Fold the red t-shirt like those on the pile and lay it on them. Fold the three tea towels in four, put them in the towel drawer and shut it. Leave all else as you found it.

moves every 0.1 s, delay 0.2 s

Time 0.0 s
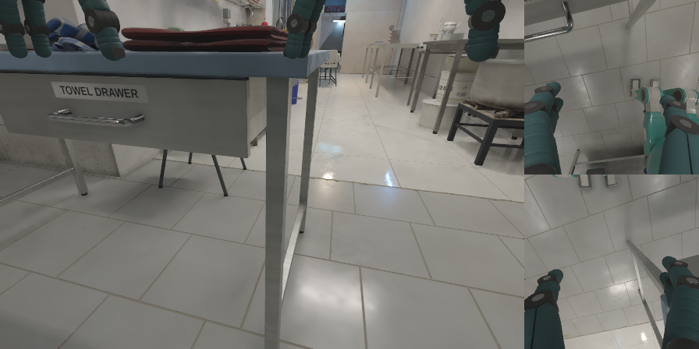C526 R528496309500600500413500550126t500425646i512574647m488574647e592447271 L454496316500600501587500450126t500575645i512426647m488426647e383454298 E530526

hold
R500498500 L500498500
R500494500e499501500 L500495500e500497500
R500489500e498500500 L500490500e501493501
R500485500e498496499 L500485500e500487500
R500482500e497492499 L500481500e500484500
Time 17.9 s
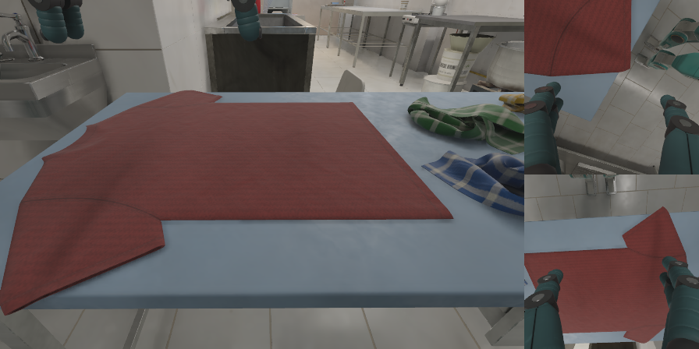C534 R482500305500600500400500499126t500425646i512574647m488574647e551460283 L428528290509600499540495408126t500575645i512426647m488426647e371478237 E500534

L523501507502517504500e517503522
L518502505501513503500e513502517
L512500503501509502500
L506500501500505501500
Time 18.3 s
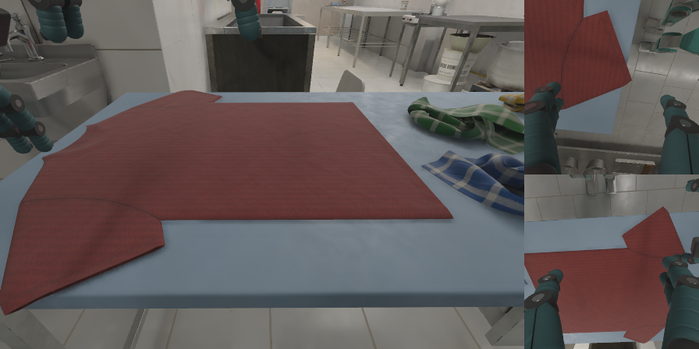C534 R482500305500600500400500499126t500425646i512574647m488574647e551461283 L440530294502600499509499400126t500575645i512426647m488426647e380481250 E500534

hold
L500500500
hold
hold
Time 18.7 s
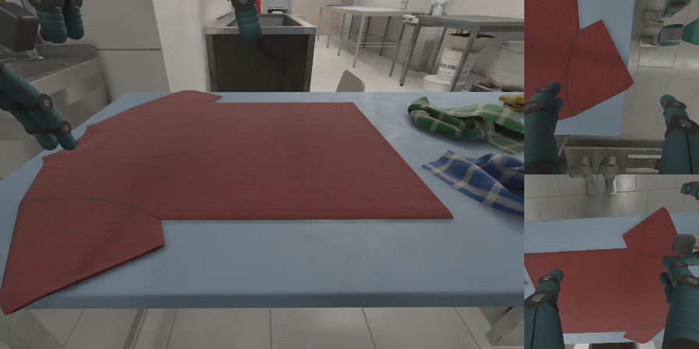C534 R482500305500600500400500499126t500425646i512574647m488574647e551461283 L443530295500600500500500400126t500575645i512426647m488426647e382482253 E500534

R512507502500507500500t500502500e515496502 L500503500t500498500i500501500m500501500
R525513504500513500500t500506503i500495502m500495502e528498502 L500505500t500494503i500505502m500505502
R530515505500515500500t500503500i500497500m500497500e531506502 L500505500t500497500i500503500m500503500
R530515505500516500500t500503499i500496499m500496499e529510500 L500504500t500496500i500504500m500504500
R529517505500516500500i500498499m500498499e528511499 L500506500t500499498i500503499m500503499
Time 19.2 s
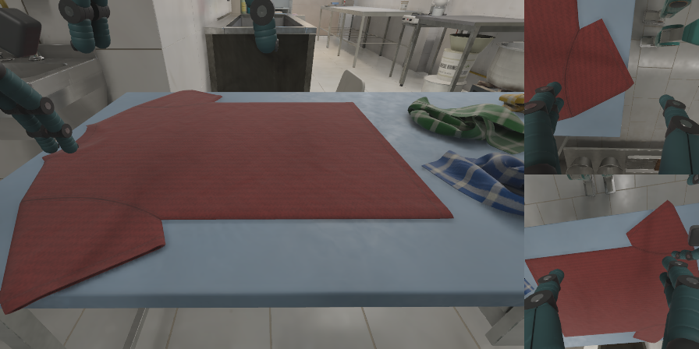C534 R487503306500600500400500509126t500427646i512573647m488573647e557460284 L443531295500600499501499400126t500573646i512427647m488427647e382482253 E500534

R528515505500516500500t500506499i500497499m500497499 L500505500t500494499i500503499m500503499
R529516505499516500500t500504500i500495500m500495500 L500506500t500497499i500504499m500504499
R529515505500515500500t500507500i500495500m500495500 L500505500t500493500i500504500m500504500
R529515505500515500500t500502500i500495500m500495500 L500505500t500498500i500505500m500505500
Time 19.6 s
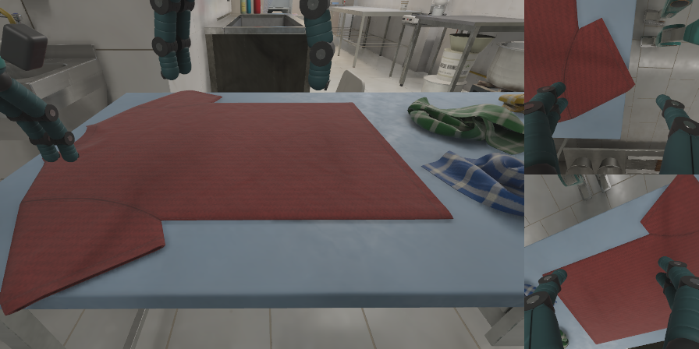C534 R502511308500600500407500536117t500433646i512567647m488567647e572466283 L443533295500600500501500400116t500567646i512433647m488433647e382484252 E500534

R529515505500516500500t500505500i500495500m500495500 L500506500t500494500i500505500m500505500
R529515505500516500500t500507500i500495500m500495500 L500506500t500493500i500505500m500505500
R529515505500516500500t500509500i500495500m500495500 L500505500t500491500i500505500m500505500
R529515505500515500500i500495500m500495500 L500505500i500505500m500505500
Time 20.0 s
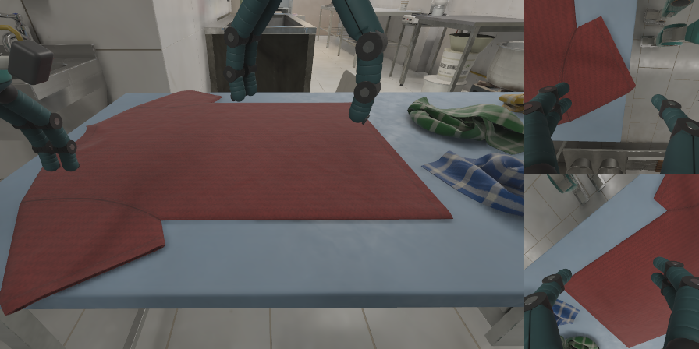C534 R513517310500600500416500555106t500438646i512561647m488561647e581469281 L443535295500600500501500400107t500562646i512438647m488438647e382484252 E500534

R529515505500515500500t500506500i500495500m500495500 L500505500t500494500i500505500m500505500
R529516505500516500500t500505500i500495500m500495500 L500505500t500495500i500505500m500505500
R529516505500516500500t500506500i500495500m500495500 L500505500t500494500i500505500m500505500
R529516505499516500500t500505500i500495500m500495500e520504491 L500505500t500495500i500505500m500505500
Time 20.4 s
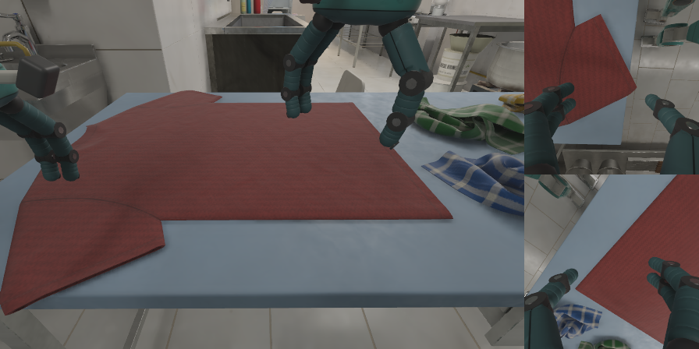C534 R527525313500600500434500575090t500448646i512555647m488555647e594474276 L443538295500600500501500400090t500552646i512445646m488445646e383486252 E500534

R529515505500515500500t500506500i500495500m500495500 L500505500t500494500i500506500m500506500
R529515505500515499500i500495500m500495500 L500505500t500495500i500506500m500506500
R529514505500516500500t500506500i500491500m500491500 L500504500t500494500i500506500m500506500
R529516505500516500500i500495500m500495500 L500506499i500505500m500505500
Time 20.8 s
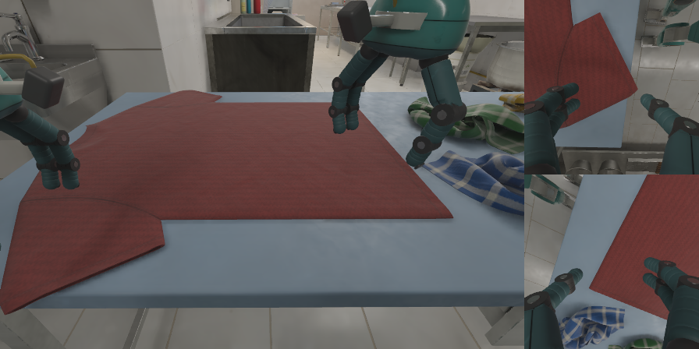C534 R539531315500600500451500587079t500453646i512550647m488550647e601475273 L443540295500600499501499400079t500547646i512450646m488450646e383487252 E500534

R529516505500515500500t500506500i500495500m500495500 L500506499t500495500i500505500m500505500
R528515505500515500500t500503500i500495500m500495500 L500505500i500505500m500505500
R529515505500516500500t500504500i500495500m500495500 L500505500t500496500i500509500m500509500
R529516505500516500500t500505500i500495500m500495500 L500505500t500495500i500505500m500505500
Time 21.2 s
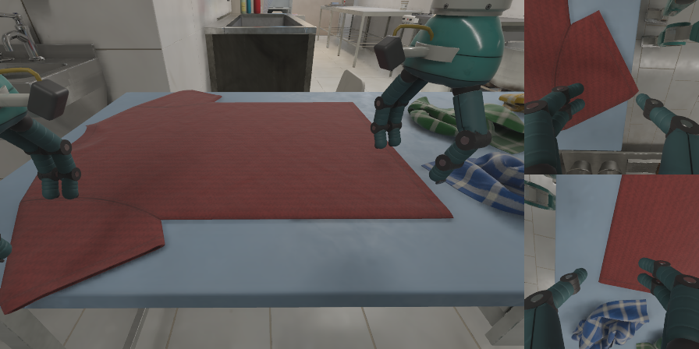C534 R553538317500600500476500597065t500460646i512542647m488542647e610479267 L443542295500600500501500400066t500540646i512457646m488457646e383488251 E500534

R527516505500515500500i500495500m500495500 L500506500i500505500m500505500
R516517502500509499500i500495500m500495500 L500511500i500502500m500502500
R505518501t500505499 L500517500t500490498i500508499m500508499
R500520500t500511498i500492499m500492499 L500520500t500497499i500502500m500502500
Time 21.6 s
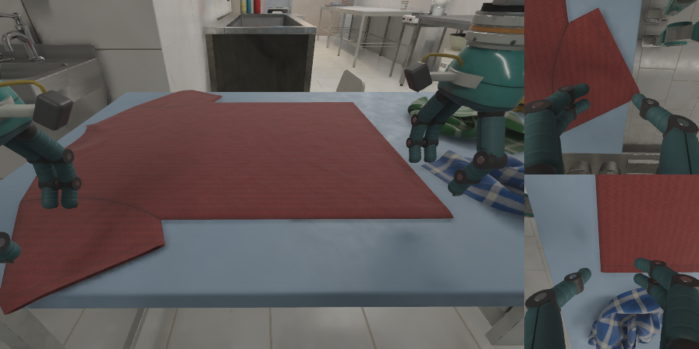C534 R564544319500600500497500600055t500465646i512537647m488537647e613481263 L443544295500600500501500400055t500536646i512463646m488463646e383489251 E500534

R500518500t500499500i500499500m500499500 L500519500t500491498i500507499m500507499
R499511499t500496500 L500511500t500504501i500499501m500499501
L500503500
R500500500t500498500i500501500m500501500 Lt500506501
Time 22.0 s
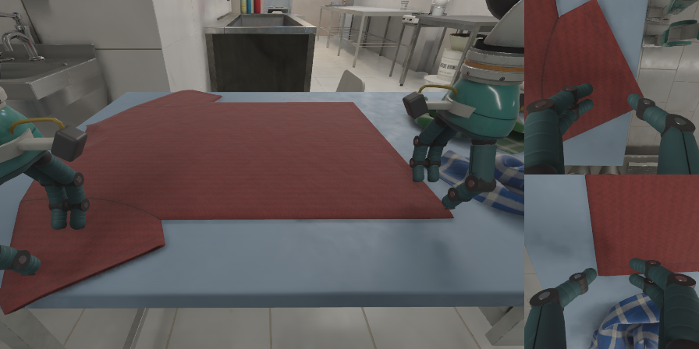C534 R566552319500600500500500600042t500471645i512531646m488531646e613485262 L443552295500600499501499400044t500529644i512468646m488468646e384493250 E500534

hold
R500501500 L500501500
R500504500 L500504500
R500507500 L500507501
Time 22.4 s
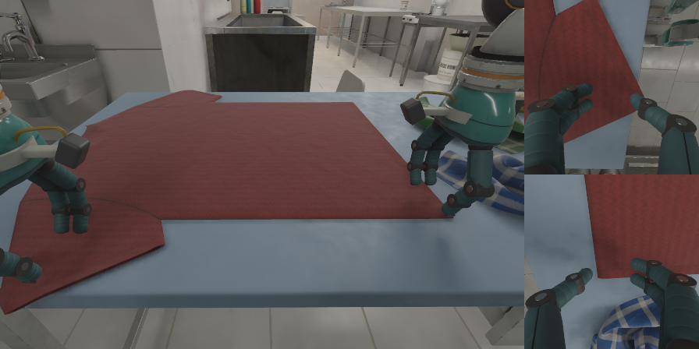C534 R565553319500600500500500600050t500466645i512533647m488533647e613485262 L443553295500600500501500400049t500534645i512467647m488467647e384493250 E500534

R500508500 L500508501
R501508500e500500500 L500508501
R501509500 L500508501
R501508500 L500509501
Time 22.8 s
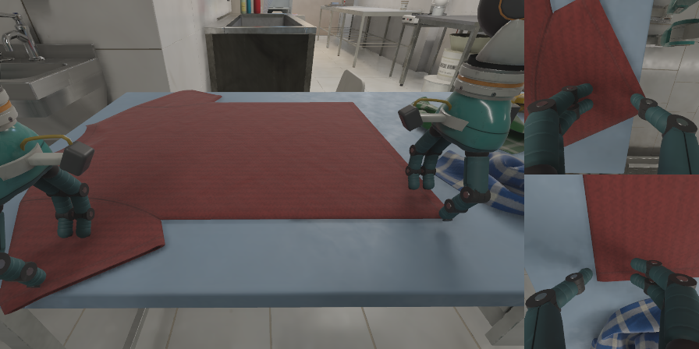C534 R565556319500600500500500600050t500466645i512533647m488533647e612486262 L443556295500600499501499400050t500534645i512467647m488467647e384494250 E500534

R501510500 L500511501500500500500i500499500m500499500
R501512499 L500513500
R501512498i500502501m500502501 L500513500i500497501m500497501
R501512499498500500500 Li500496501m500496501
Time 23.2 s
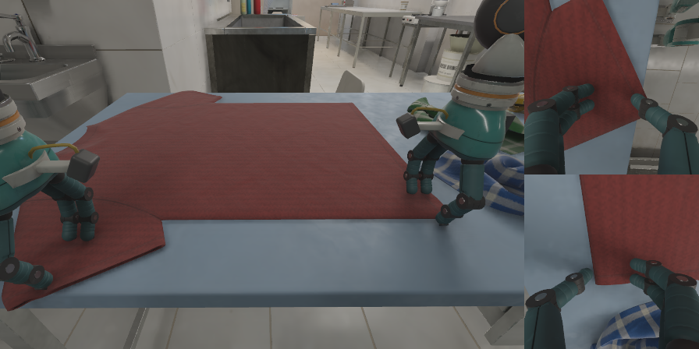C534 R566558320500600501500499600048t500466645i512531646m488531646e612487263 L443558296500600501501501400048t500535645i512469646m488469646e385495250 E500534

Ri500502502m500502502 Lt500499501
Rt500500501 Li500495502m500495502
R501511499i500503502m500503502 Lt500498501i500495502m500495502
R501507499t500500501 L500508500m500494502
R501504499t500502500i500500501m500500501 L500504500t500497501i500499502m500499502
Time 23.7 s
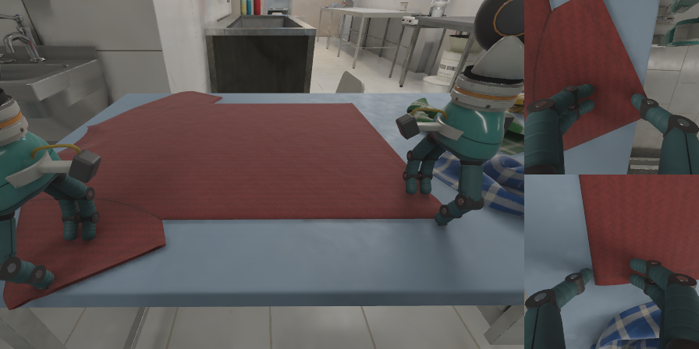C534 R566558320500600502500498600048t500466645i512531646m488532646e612487263 L443558297500600501501501400048t500535645i512469645m488469645e385496251 E500534

R501503499t500504499i500497500m500497500 L500503500t500493499i500505500m500504500
Rt500509498i500492499m500493499 Lt500485496i500511498m500511498
Rt500513497i500489498m500489498 Lt500483495i500514497m500514497
Rt500498501i500501501m500501501 Lt500491498i500509499m500509499
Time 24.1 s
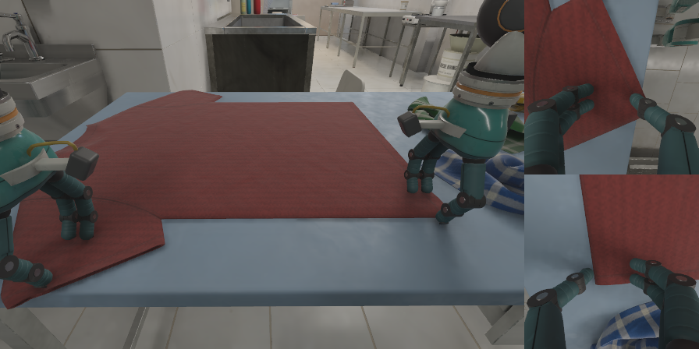C534 R566557320500600501500499600045t500469645i512531646m488531646e613486262 L443557296500600501501501400042t500530645i512471646m488470646e384495250 E500534

Lt500498501
Ri500507502m500507502 Lt500502502i500501501m500501501
Rt500499501i500504502m500503502 Lt500502502i500500501m500500501
Rt500501500i500501501m500502501 Lt500504501i500498501m500498501
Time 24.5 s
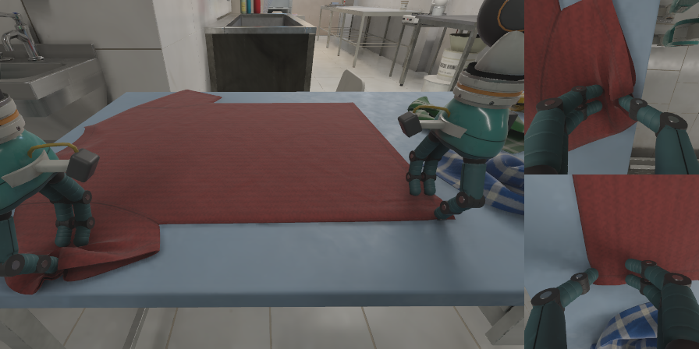C534 R566557319500600501500499600038t500472645i512527646m488527646e613486262 L443558296500600501500501400021t500518642i512481644m488480644e384495250 E500534

Rt500505499i500497500m500497500 Lt500507502i500494502m500495502
Rt500501500i500499500m500499500 Lt500509502i500492502m500492502
R500504499 Lt500508502i500492502m500492502
Ri500501500 Lt500506501i500492501m500492501
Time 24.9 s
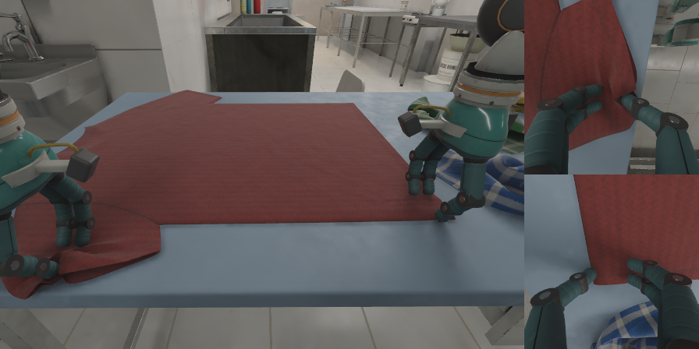C534 R566557320500600501500499600039t500472645i512528647m488528646e613486262 L443558296500600500500500400027t500523644i512479646m488479645e384495250 E500534

Lt500505501i500493501m500493501
Li500494501m500494501
Rt500502500i500498500m500498500 Lt500501500i500498501m500497501
Rt500507498i500496499m500495499 Lt500493498i500505499m500504499
